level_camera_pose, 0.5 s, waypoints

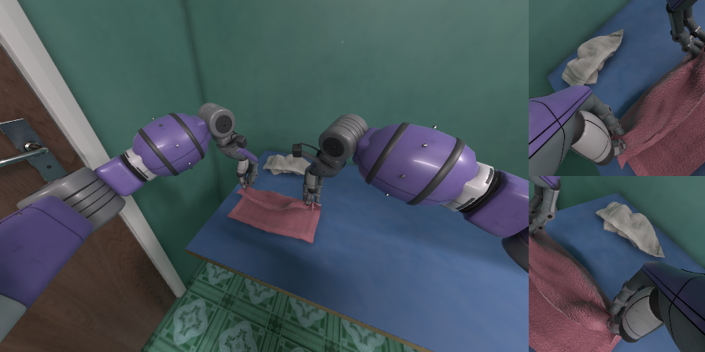R 125 349 369, -10 96 -25, 10 26 96, 4, tips 16 41 123, 20 60 125, 4 60 124, -13 57 122. L -60 348 436, -10 96 -26, -58 -27 -77, 0, tips 16 -44 122, 21 -59 125, 4 -59 124, -12 -56 122. Base. Head 14 36. Camera 1201, 0 58 81, 100 0 0
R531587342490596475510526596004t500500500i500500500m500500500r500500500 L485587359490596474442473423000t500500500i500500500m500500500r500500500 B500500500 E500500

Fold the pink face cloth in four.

R530592336490596475510526596000t501511495i500490497m500498499r500501500 L484592351491597476442475422000t501492497i500508497m500501500 E501500
